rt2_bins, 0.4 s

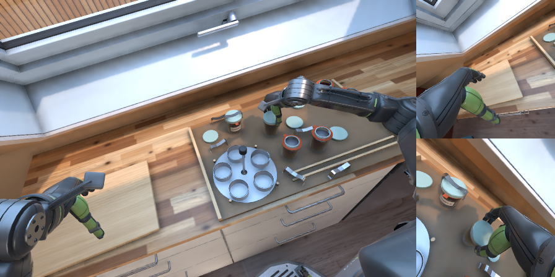R 561 -282 102, 1 -3 -100, 97 -26 2, 64, tips 14 6 124, 24 85 125, 6 85 125, -10 43 56, -22 41 51. L 463 337 306, 0 0 -100, -100 0 0, 96, tips 15 12 123, 21 -106 124, 4 -106 125, -13 -107 122, -28 -104 102. Base. Camera 149 156 720, 60 -23 -77, -53 -84 -16

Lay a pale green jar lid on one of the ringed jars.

0 128 128 128 128 128 128 33 129 121 128 128 136 128 128 136 128 128 127 133 128 127 132 128 128 128 128 128 128 0 128 128 128 128 128 128 128 128 128 128 128 128 128 128 128 128 128 128
